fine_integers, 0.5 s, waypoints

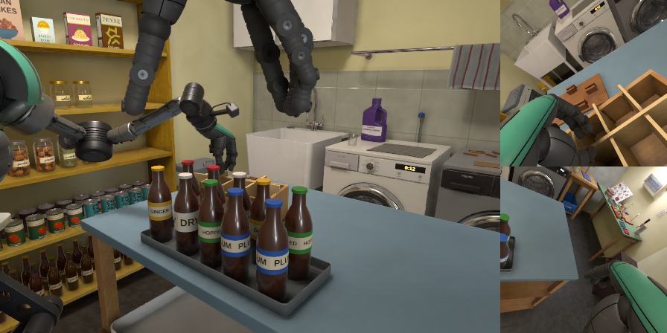R 399 -300 356, 0 0 -100, 100 0 0, 96, tips 15 -12 123, 21 106 124, 4 106 125, -13 107 122, -28 104 102. L 521 328 136, 4 1 -100, -68 -73 -3, 17, tips 15 -31 125, 24 -63 126, 6 -63 125, -10 -40 66, -22 -39 59. Base. Camera 359 -559 368, 25 94 -25, 97 -25 1
39939,-29982,35565,-22218,-22196,3,9600,1496,-1204,12306,2111,10565,12424,395,10632,12532,-1254,10668,12163,-2814,10436,10223,52058,32755,13639,-29050,11379,-532,1694,1523,-3062,12466,2425,-6251,12592,593,-6260,12500,-985,-3995,6614,-2162,-3879,5947,0,0,0

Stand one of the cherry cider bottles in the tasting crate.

39943,-29964,35559,-22219,-22197,0,9600,1492,-1200,12307,2112,10562,12425,393,10631,12533,-1256,10666,12164,-2815,10434,10224,50614,31484,19873,-28396,12886,-367,4312,1521,-1804,12453,2406,-7610,12573,593,-7631,12502,-992,-4002,6563,-2141,-3875,5952,14,9,0
